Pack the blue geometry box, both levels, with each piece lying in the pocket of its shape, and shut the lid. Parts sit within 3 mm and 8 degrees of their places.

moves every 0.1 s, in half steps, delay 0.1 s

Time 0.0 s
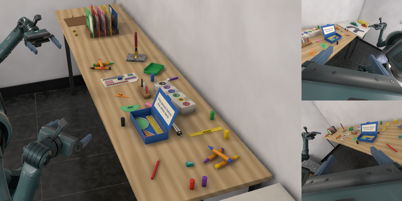C532 R435688503528529592591523465110e388739443 L383682647563527427426492433110e297716661

hold
B503500497
B511500490
B522499480
B533499470
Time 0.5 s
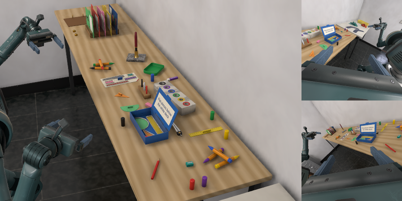C532 R437688502530529591590523463110e389739443 L388681647562526426425492435110e300716663

B543498461
B551497454
B557496449
B562496444
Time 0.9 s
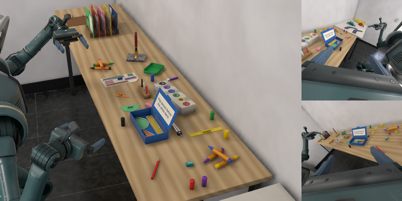C532 R450688497541529586585523452110e394739444 L419681648552526419417492445110e330716673

B565496441
B565496440
B564496441
B561496444
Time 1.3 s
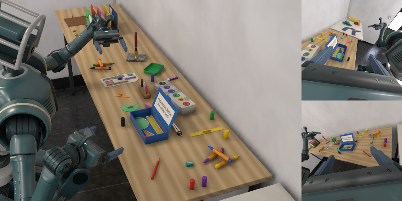C532 R467688488556529578575523438110e402739446 L463682641536527411409491461110e380716682

B556496449
B550497455
B542498462
B532498470
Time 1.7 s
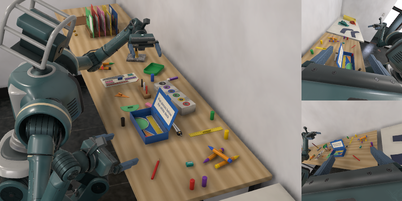C532 R480688477567529568564523427110e409739445 L499682629522527406404491475110e425716682

B521499480
B511500490
hold
hold
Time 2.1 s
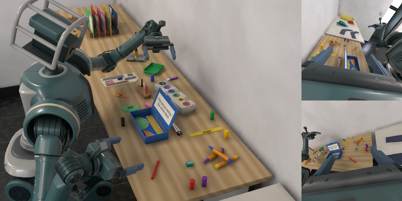C532 R484688473570529565560523424110e412739445 L511682624517527405402491480110e444716680

hold
hold
hold
hold
L518516486506498502460
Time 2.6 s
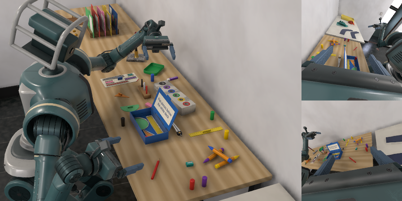C532 R483688473570529565561523424110e412739445 L511682624517526405402491480110e444716680

L540536470510496503460
L559554452515496504460
L570568443521496506460
L577578439527494508464
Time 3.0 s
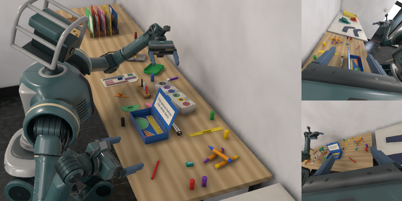C532 R483688473570529565561523424110e412739445 L518689618519533408403491477092e449716677

L575580440529494506500
L573584439533494507500
L572588441536494506500
L569592445540496507500
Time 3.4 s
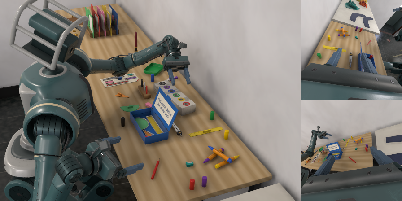C532 R483688473570529565560523424110e412739445 L535706605519553418405491472056e462715668

L566592448543496508500
L563590451550498508500
L557586458552498508500
L543566471544498506500
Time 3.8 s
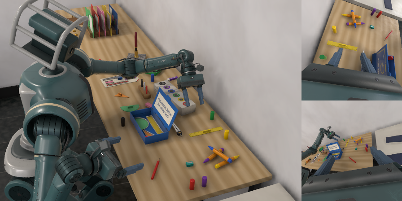C532 R483688473570529565560523424110e412739445 L549726593517578439405495468056e476711654

L527542485530500504500
L514520494516500502500
hold
hold
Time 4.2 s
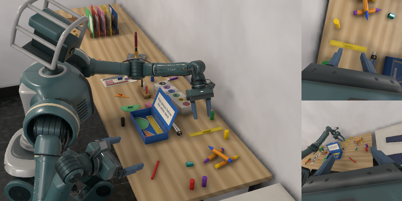C532 R483688473570529565561523424110e412739445 L556736589513590460406499467056e483706642

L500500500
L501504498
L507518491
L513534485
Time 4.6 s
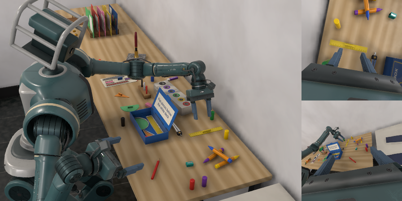C532 R483688473570529565561523424110e412739445 L556736589514591460406500467056e483706642

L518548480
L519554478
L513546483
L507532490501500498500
